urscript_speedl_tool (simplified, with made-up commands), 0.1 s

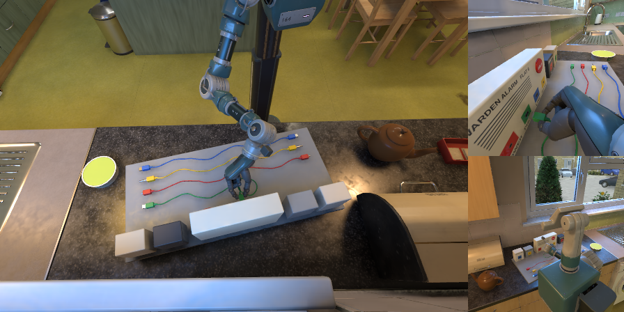R 5 705 216, 15 74 -65, -97 0 -23, 4, tips 15 33 124, 16 60 125, 6 45 63, -10 42 56, -22 41 51. Base. Camera 769, -2 89 46, 100 3 0

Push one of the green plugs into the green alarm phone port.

speedl(in_tool([0.020, 0.002, 0.019, -0.01, -0.01, 0.03]), a=5)
rq_move(255)
set_thumb([0.000, 0.000, 0.000])
set_index([0.000, 0.000, 0.000])
set_middle([0.000, 0.000, 0.000])
set_ring([0.000, 0.000, 0.000])
set_little([0.000, 0.000, 0.000])
set_base([0.000, 0.000, 0.00])
